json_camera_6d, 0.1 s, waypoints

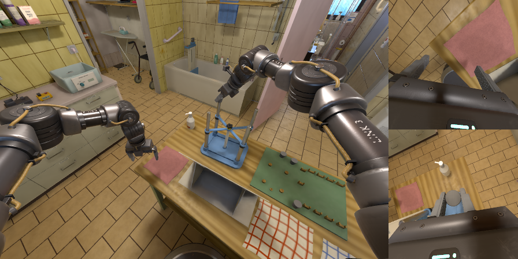R 136 -169 779, -37 34 86, 70 -50 50, 33. L -251 145 736, 0 71 70, 100 -3 3, 110. Base. Camera 730, 0 -71 -70
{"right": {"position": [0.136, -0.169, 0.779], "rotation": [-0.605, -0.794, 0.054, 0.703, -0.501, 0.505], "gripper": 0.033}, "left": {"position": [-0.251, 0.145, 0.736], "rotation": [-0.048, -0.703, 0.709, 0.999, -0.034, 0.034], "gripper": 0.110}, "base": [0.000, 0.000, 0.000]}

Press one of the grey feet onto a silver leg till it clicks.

{"right": {"position": [0.135, -0.155, 0.800], "rotation": [-0.617, -0.785, 0.062, 0.695, -0.505, 0.512], "gripper": 0.027}, "left": {"position": [-0.251, 0.144, 0.739], "rotation": [-0.048, -0.700, 0.713, 0.999, -0.033, 0.034], "gripper": 0.110}, "base": [0.001, 0.000, 0.000]}
